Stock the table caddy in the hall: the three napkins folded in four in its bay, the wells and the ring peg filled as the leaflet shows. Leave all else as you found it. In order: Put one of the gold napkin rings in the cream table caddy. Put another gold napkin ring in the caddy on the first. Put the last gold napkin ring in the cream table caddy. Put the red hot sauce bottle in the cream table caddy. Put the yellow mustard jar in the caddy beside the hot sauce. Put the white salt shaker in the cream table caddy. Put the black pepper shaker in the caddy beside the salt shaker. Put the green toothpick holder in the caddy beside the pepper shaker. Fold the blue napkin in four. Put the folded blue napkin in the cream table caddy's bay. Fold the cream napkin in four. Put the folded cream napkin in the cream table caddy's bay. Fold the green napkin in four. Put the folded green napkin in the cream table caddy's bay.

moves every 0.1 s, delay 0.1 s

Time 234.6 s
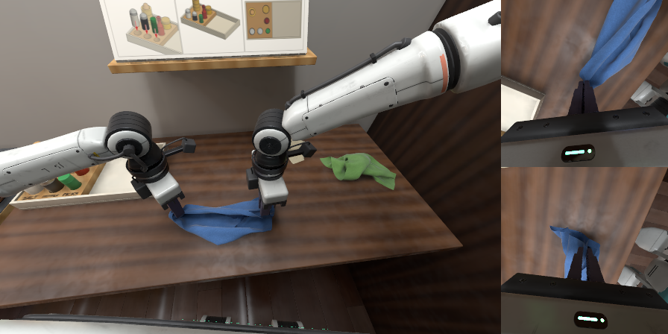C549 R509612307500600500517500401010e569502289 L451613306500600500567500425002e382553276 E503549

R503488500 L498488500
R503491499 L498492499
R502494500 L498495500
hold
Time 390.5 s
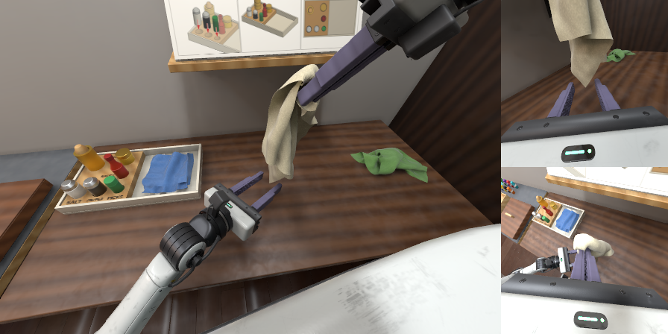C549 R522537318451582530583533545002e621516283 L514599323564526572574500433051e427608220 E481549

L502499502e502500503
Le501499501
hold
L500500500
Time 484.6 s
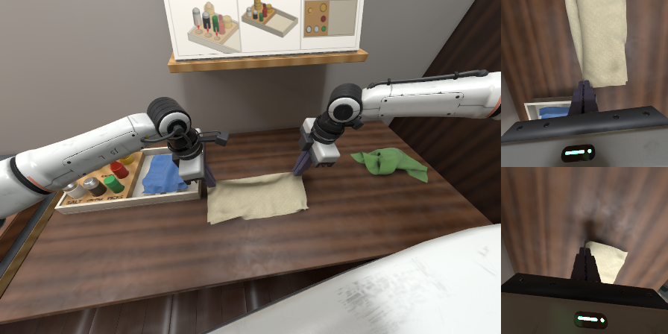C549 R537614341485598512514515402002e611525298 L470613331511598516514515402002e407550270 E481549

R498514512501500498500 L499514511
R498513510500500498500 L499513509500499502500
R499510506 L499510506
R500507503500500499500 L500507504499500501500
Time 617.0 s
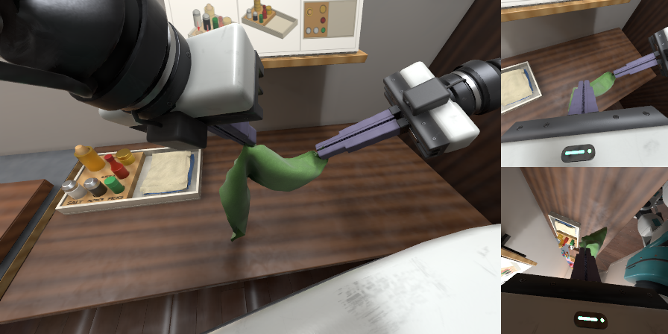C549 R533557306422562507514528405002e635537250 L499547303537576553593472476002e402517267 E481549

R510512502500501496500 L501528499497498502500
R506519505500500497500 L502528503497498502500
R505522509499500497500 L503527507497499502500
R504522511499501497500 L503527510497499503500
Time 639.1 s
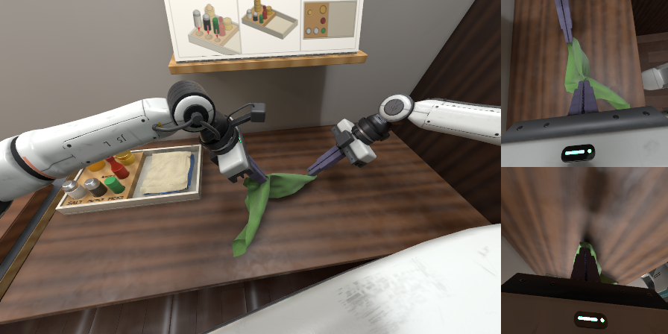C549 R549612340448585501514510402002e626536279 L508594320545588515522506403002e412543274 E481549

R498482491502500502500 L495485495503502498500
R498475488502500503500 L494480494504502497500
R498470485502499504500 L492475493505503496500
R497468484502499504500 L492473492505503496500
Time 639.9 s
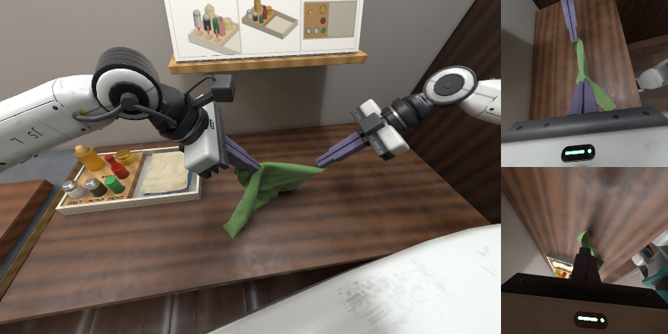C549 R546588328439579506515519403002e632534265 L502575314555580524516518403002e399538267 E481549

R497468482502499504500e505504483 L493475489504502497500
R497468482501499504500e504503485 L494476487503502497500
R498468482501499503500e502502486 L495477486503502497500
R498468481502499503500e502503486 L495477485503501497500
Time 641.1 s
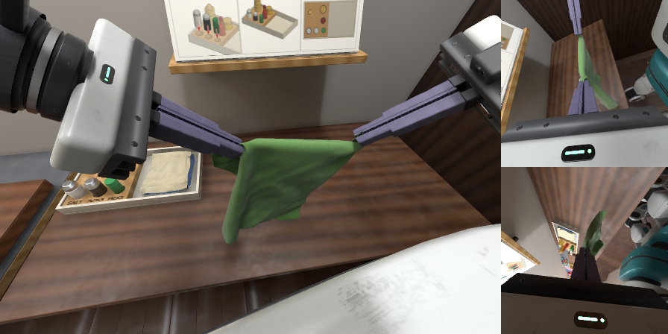C549 R544546303428569511514530406002e635537248 L495544295566568531514529405002e386530255 E481549

R500482487501499501500 L499487490
R500489492 L499492494501500499500
R500495496500500501500 L500496497
hold
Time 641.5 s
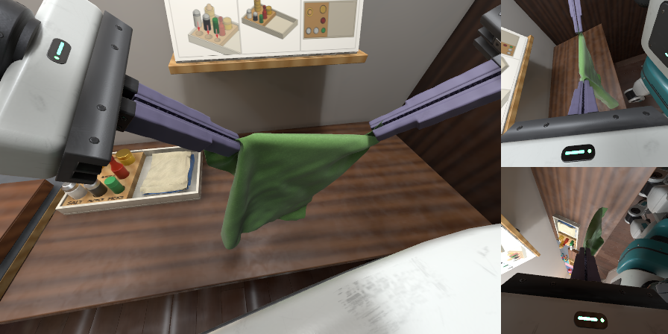C549 R544539298427568511515531406002e635538248 L494538291567567532514531406002e384527253 E481549

hold
R500500501
hold
hold
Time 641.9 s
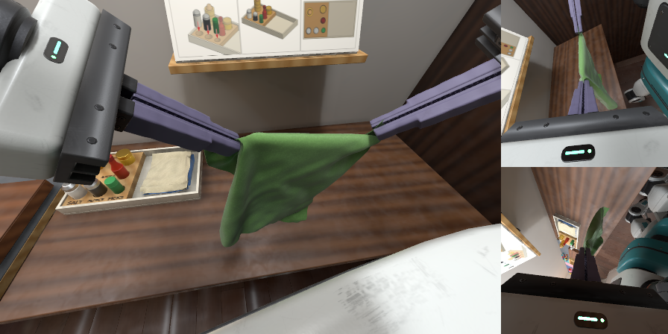C549 R543538298427567511514531406002e635538248 L494538291567567532514531406002e384527253 E481549

hold
hold
hold
hold
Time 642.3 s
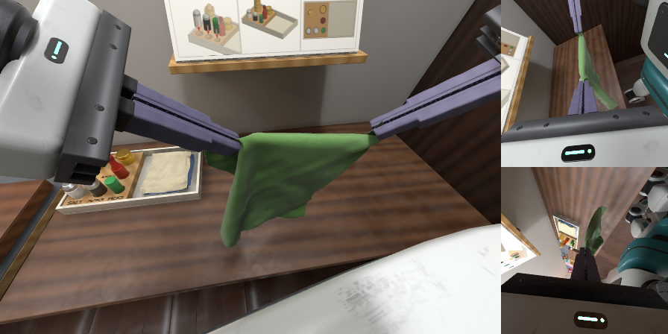C549 R543538298427567511514531406002e635538248 L494538291567567532514531406002e384527253 E481549

hold
hold
hold
hold
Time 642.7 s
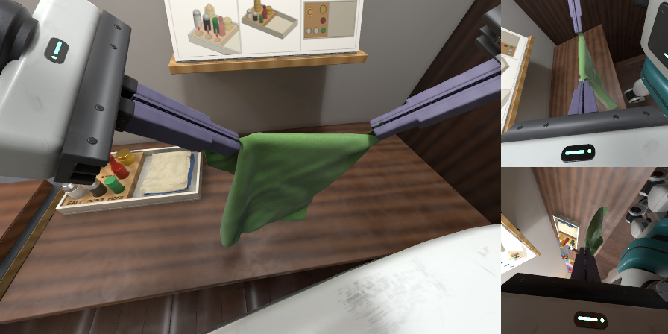C549 R543538298427568511514531406002e635538248 L494538291567567532514531406002e384527253 E481549

R500500500499502500500
R500500501497504501500
R500499501495507501500e500504501
R501499501494511501500
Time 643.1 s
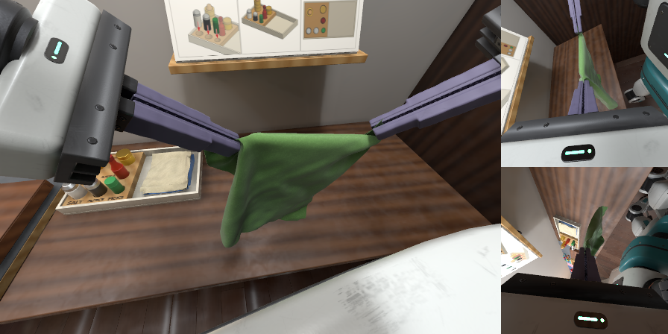C549 R543538299427567513508527404002e635538248 L494538291567567532514531406002e384527253 E481549

R501499502493513501500
R500499502492513501500
R500500502491513501500
R501500502491514502500
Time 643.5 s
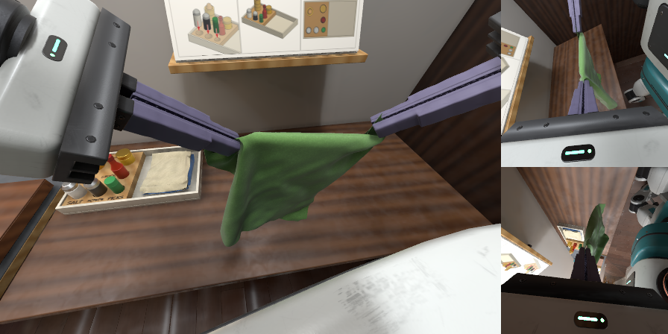C549 R544538300429568519488515402002e635538247 L494538291567567532514531406002e384527253 E481549

R501500502492514502500
R501500501492514501500
R501499501492514501500
R501499502492513502500
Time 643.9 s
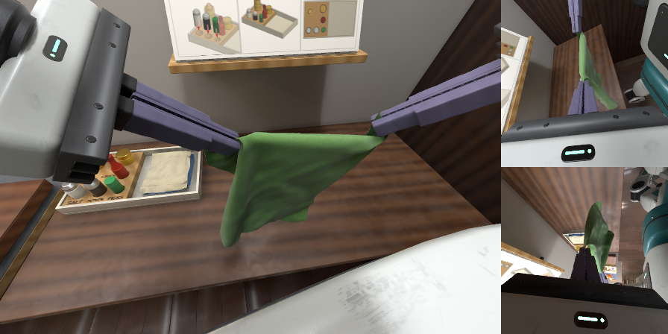C549 R544538300432569525469504405002e635537246 L494538291567567532514531406002e384527253 E481549

R501500501493511502500e501487489
R501500501494509501500e500475476 Le500500500
R501500500495508500500e499471473
R501499501495509501500e495468472
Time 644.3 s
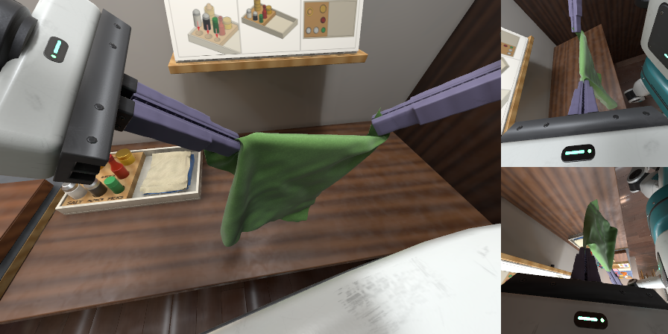C549 R545538301435571528454493411002e636532241 L494538291567567532514531406002e384527253 E481549

R501499501493511502500e491461465
R501500501492512502500e486456463
R500500501493512501500e483458467
R500500501494511501500e483467475
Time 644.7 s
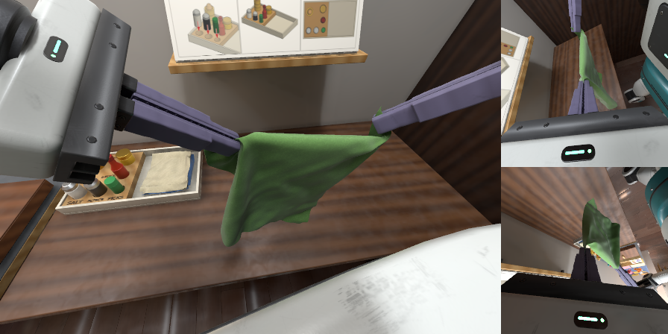C549 R545538301439573531440483422002e632515227 L494538291567567532514531406002e384527253 E481549

R501500501495508501500e487478484
R501500501497504501500
hold
hold
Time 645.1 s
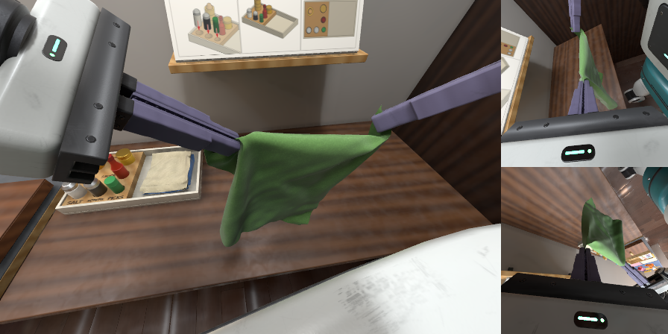C549 R545537301442574533433478429002e626504219 L494538291567567532514531406002e384527253 E481549

hold
hold
hold
R500500500500501500500
hold
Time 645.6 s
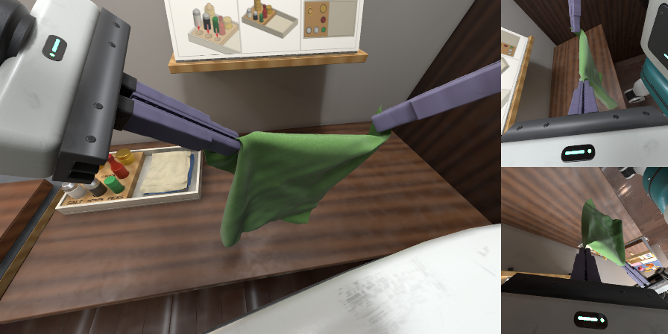C549 R545537301442574533433478429002e626504219 L494538291567567532514531406002e384527253 E481549

hold
hold
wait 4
R500501499501498500500 L500502500
R501502499502496499500 L501505499
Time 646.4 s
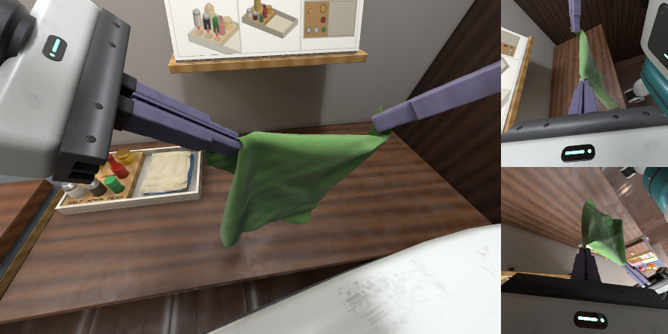C549 R545537301442574533433478429002e626504219 L494538291567567532514531406002e384527253 E481549

R502503498504493499500 L502510499
R502505497505490499500 L502514499
R502506497506489498500 L503516498499500501500
R502506497507488497500 L503517498
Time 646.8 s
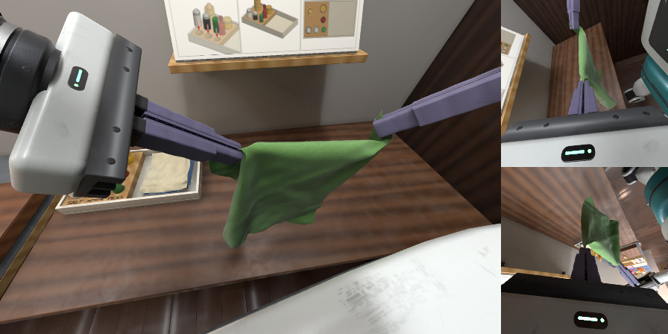C549 R546539300438573530443486419002e629510220 L495544290567567532514531406002e384530253 E481549

R502507496507487497500 L503518498
R502507496506487498500 L503518498
R502506496506488498500 L503517498499500500500
R502505497506489498500 L502515499
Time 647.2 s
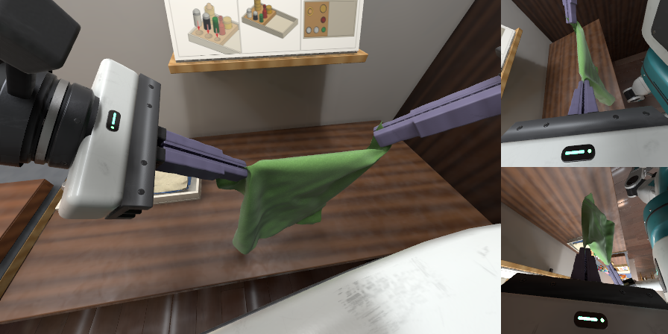C549 R547542299436572526458495409002e631515222 L497551290567568531514530406002e384533253 E481549

R502504498504492498500 L502511499
R501503499502495499500 L501507499
hold
L500501500
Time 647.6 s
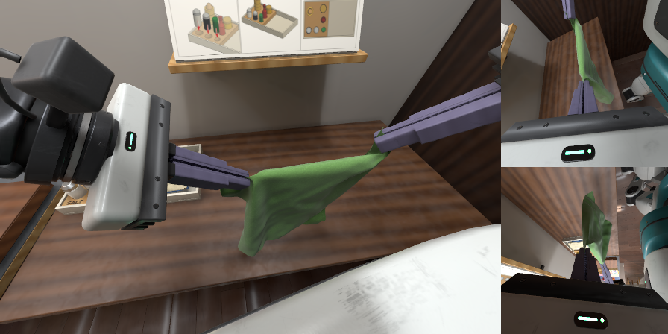C549 R547544298435572523468501405002e632518223 L497555289567568531514530405002e384536253 E481549

hold
hold
hold
hold
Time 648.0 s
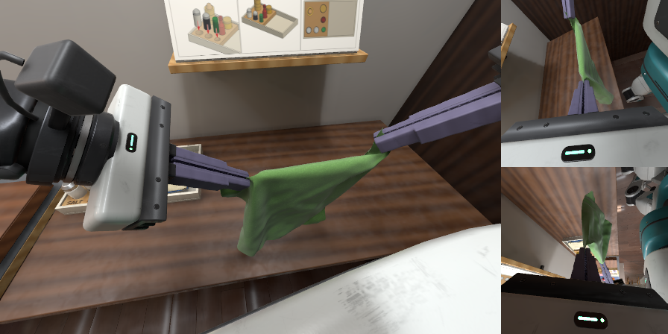C549 R547544298435572523468501405002e632518224 L497555289567568531514530405002e384536253 E481549

R500500499501500500500
hold
R501500500
hold
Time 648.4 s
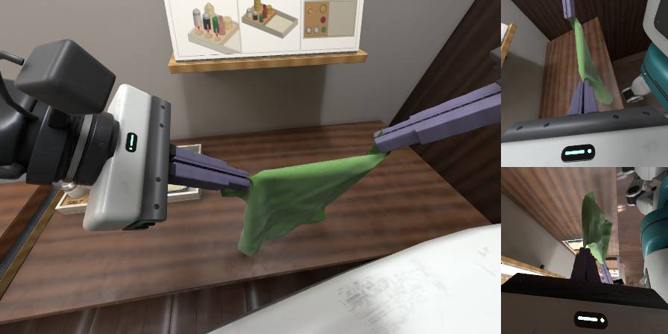C549 R547544298435572523468502405002e632518223 L497555289567568531514530405002e384536253 E481549

hold
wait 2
R499503501 L500503501
R499507503501499499500 L499506503
R499512506502498499500 L499511506e500501498
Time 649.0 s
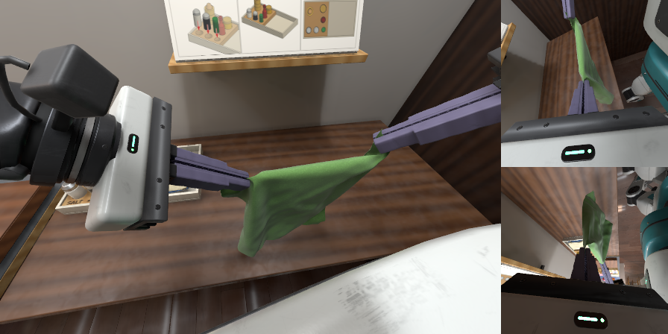C549 R547545298435572523468502405002e632518223 L497556290567568531514529405002e384536253 E481549

R499516508503499499500 L498515508501499501500e499503498
R498517511503499499500 L498516510
R498517514503499498500 L498516512501500502500
R497516517502500498500 L497516515
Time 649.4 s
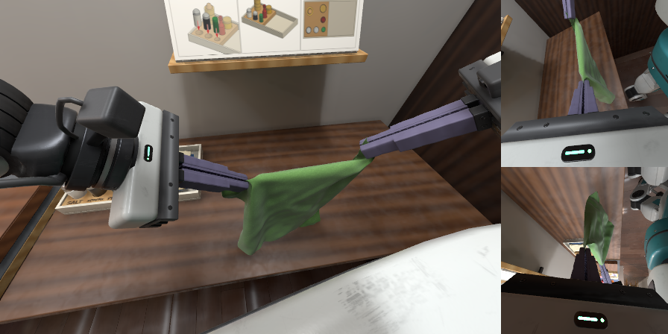C549 R546551303435572525470506405002e632518225 L497563294566568532514531406002e383538252 E481549

R497515518501501498500 L497515517500499502500
R497514519501501498500 L497514517501499502500
R498514519502501498500 L497514518501499502500
R498514519502501498500 L497513517500499502500
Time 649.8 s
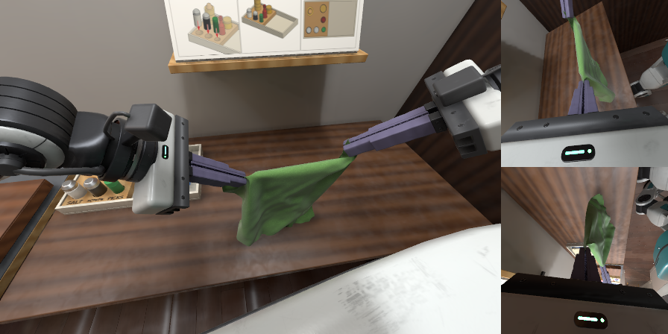C549 R545558311437573526470508405002e633517233 L495569301563570533514532406002e385542253 E481549

R497514518501501498500 L498513516500499502500
R497515518 L498514516500499502500
R498515518501501498500 L497514516500499502500
R498516517 L497514515500499503500
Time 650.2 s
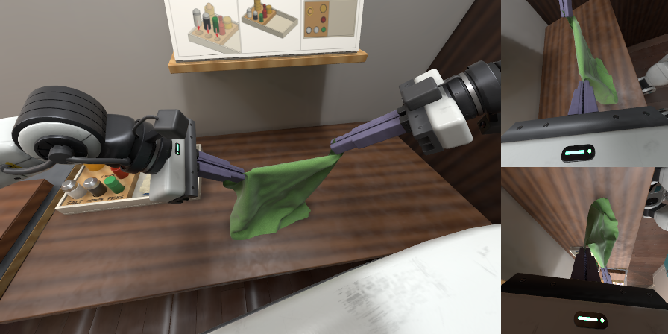C549 R544565319439575527470510405002e634517242 L494575308561572533514532406002e387544255 E481549

R497516516501500498500 L498515514
R498517516501500498500 L498515514500499502500
R498517516501501498500 L498515514500499502500
R498517517501501498500 L498515514499499502500
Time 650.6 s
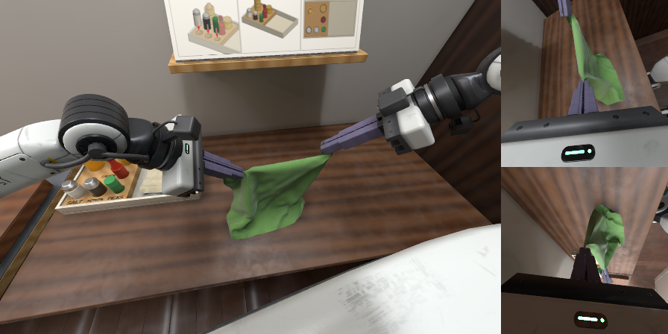C549 R543573327442576528469512406002e634520253 L493583316557575534514532406002e390547258 E481549

R498516517 L497514514499499502500
R498516517500501498500 L497514513500499503500
R498517516500501498500 L498515513500499503500
R498517516501501498500 L498515514499499502500
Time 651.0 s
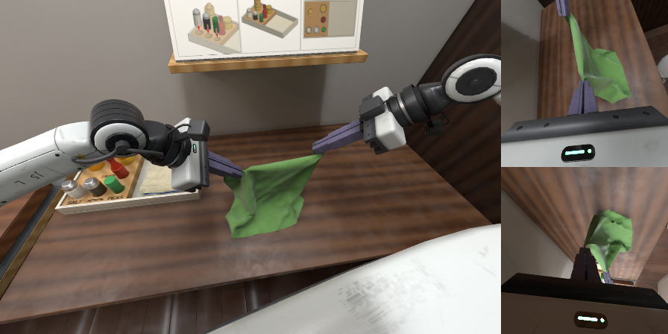C549 R542580334444578529469513406002e633524260 L492589321554577534514531406002e392548259 E481549

R497517516501500498500 L498514515499499502500
R497516517501500498500 L497514514500499502500
R498516517501501498500 L497514514500499503500
R498516517501501498500 L497514514500499503500
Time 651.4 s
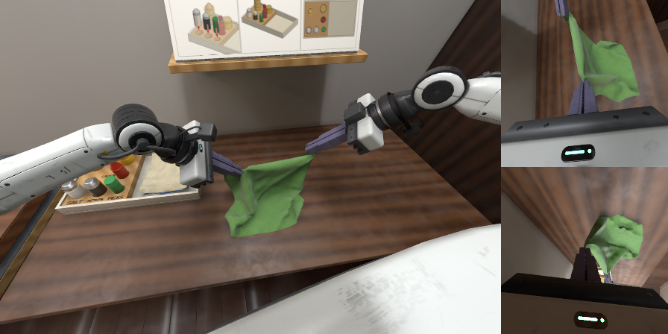C549 R541587341446579530469514406002e631531268 L492595327552579533514531406002e395550262 E481549

R498516517500501498500 L498514514499499503500
R497516517500501498500 L498514514499499503500
R497516517501500497500 L498513514500499503500
R498517516501500497500 L497513514500499503500
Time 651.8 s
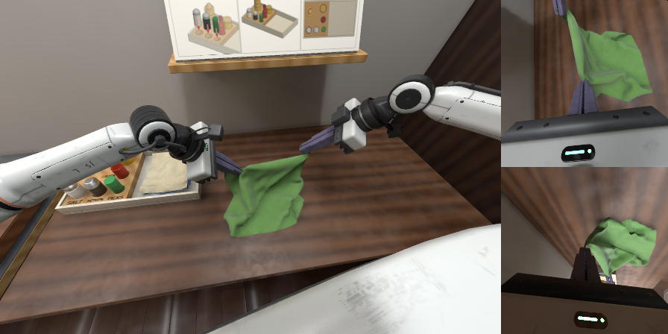C549 R539595349449580530469515406002e628538274 L491601334547582533514530406002e399551265 E481549

R498516517501501498500 L498513514499499503500
R498516517501501498500 L498513514499499503500
R498516517501501498500 L498513514500499503500
R497516517501501498500 L497513514500499503500
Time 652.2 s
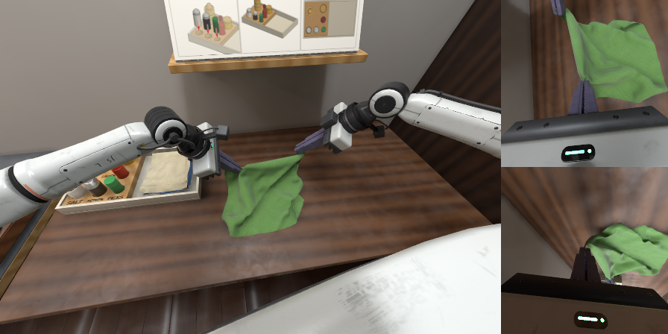C549 R538603357452582532469518407002e623547282 L490608341543584532514529405002e405552268 E481549

R497516517500500498500 L497513515499499503500
R497516517501500498500 L498513515499499503500
R497516517501501497500e489507512 L498513515500499503500
R498515517501501497500e488508512 L498512515500499503500
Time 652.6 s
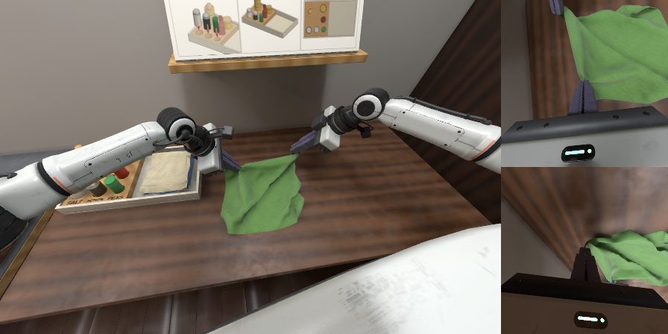C549 R537610364454583532469519407002e619552286 L489613346539586531514528405002e410553271 E481549

R498514518501501498500 L497511515499499503500
R498515516501501498500 L497511514499499503500
R498513515501501498500 L498510513499499502500
R498510511500500498500 L498507510500499502500
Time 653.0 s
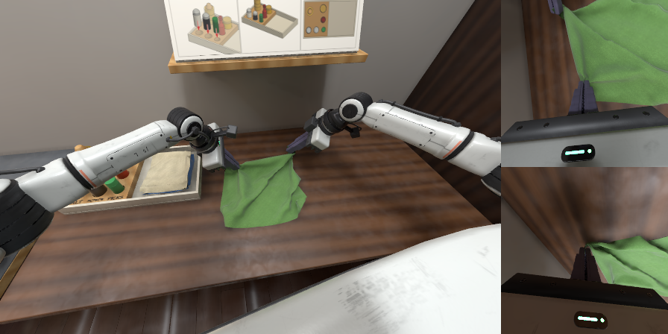C549 R536617372458584533468521407002e612557292 L488619354535589530514527405002e418554274 E481549

R499506507 L499504506
R500502503501500499500 L499502503500499501500
R500500501
hold
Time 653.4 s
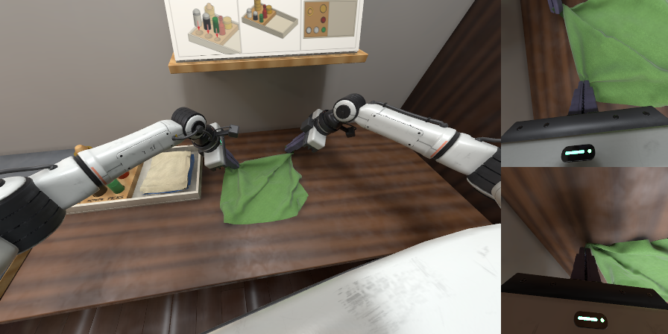C549 R536618374459585534469522407002e611558293 L487620355533589531514527405002e420554275 E481549

hold
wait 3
R501500502500500500510 L500500502500500500510
R502500503500500500513 L500500504500500500513
R502500504 L500500504
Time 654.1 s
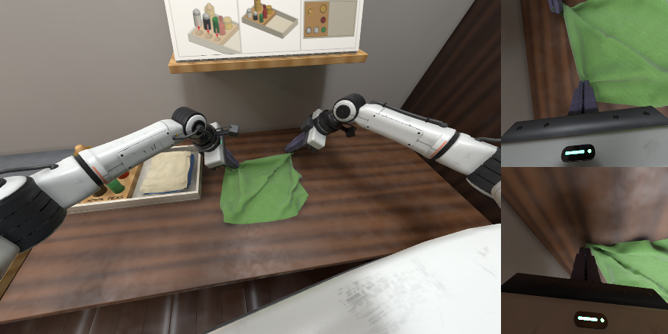C549 R536618374459585533469522407010e611558293 L487620356533589531514527405002e421554275 E481549

R502500504500500500513 L499499504500500500521
R501500504 L499499504
R501500504500500500507 L500499504500500500507
R501500504 L500499504
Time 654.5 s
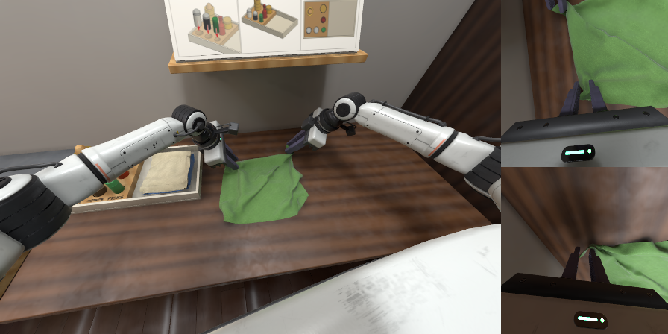C549 R537618376459585533469521407030e610558294 L487620358533589530514527405030e422554275 E481549

R501500503 L499499503
R501500502 L499500502
hold
hold
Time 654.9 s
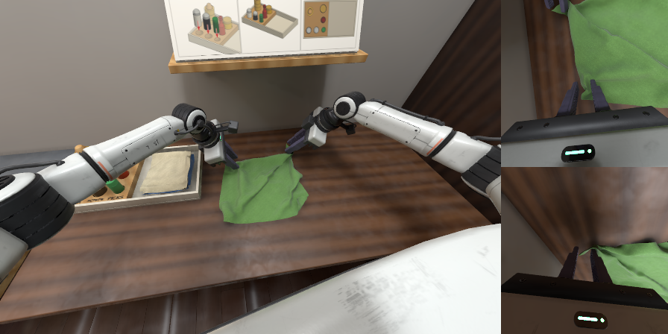C549 R537618377459585533469521407030e609558294 L487620359533589530514527405030e423553276 E481549

hold
L500500500
hold
R501499499500500500503 L500499500500500500503
R502497499 L498496499501500500500
R503493498500500500508 L496491497501500500508
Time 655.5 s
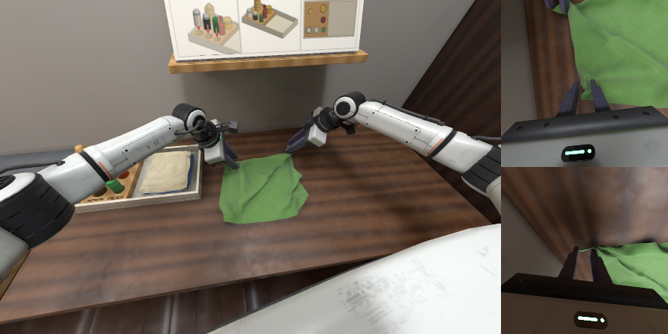C549 R537618377459585533469522407030e610558294 L487620359533589530514527405030e423553276 E481549

R505487496 L494486495501500500500
R507484492499498499505 L491483492501500501505
R509483486498496497500 L489483488500500502500
R510484482498494495503 L487484486499499503503
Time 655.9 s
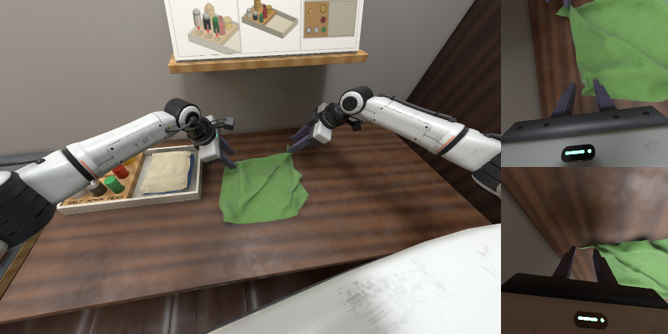C549 R540613375459585533470521407043e612556293 L484614357532589532514529405043e417551274 E481549

R511487478498491493500 L486487483497499504500
R511490474497490492500 L487490481495499505500
R510493473496489491500 L489493480494499505500
R508495473496489491500 L490495480493499505500
